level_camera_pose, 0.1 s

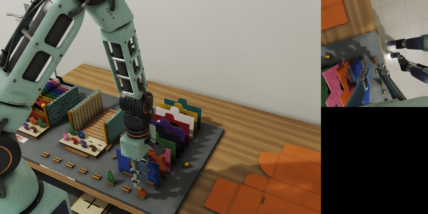R -62 730 684, 0 100 0, -47 0 -88, 20. Base. Camera 1620, 0 56 83, 100 0 0
R484682421500600500453500412020 B500500500

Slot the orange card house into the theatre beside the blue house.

R484685421
